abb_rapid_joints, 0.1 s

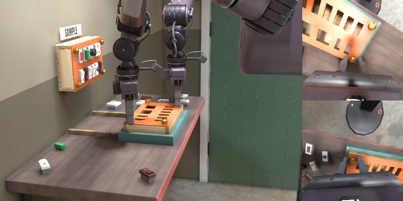R joints 102 31 -111 126 -72 0 166, 344 -95 69, 0 -1 -100, -28 96 0, 30. L joints 119 19 -134 108 -50 17 -164, 449 102 69, 0 0 -100, -38 92 0, 30. Torso joints 751. Base. Camera 98 1119 432, 26 -92 -28, -96 -26 -3
T_ROB_R: MoveAbsJ [102.5,31.3,-111.0,125.9,-72.5,0.3,166.3], vmax, fine, tool0;
T_ROB_R: g_MoveTo 30.3;
T_ROB_L: MoveAbsJ [119.2,19.4,-134.2,108.0,-50.2,16.6,-163.9], vmax, fine, tool0;
T_ROB_L: g_MoveTo 30.3;
Set_torso [750.7];
Set_base [0.0,0.0,0.0];

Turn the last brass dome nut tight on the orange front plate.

T_ROB_R: MoveAbsJ [103.4,31.8,-110.5,126.6,-72.6,0.9,163.6], vmax, fine, tool0;
T_ROB_L: MoveAbsJ [119.8,19.7,-133.4,108.8,-51.2,16.5,-161.0], vmax, fine, tool0;
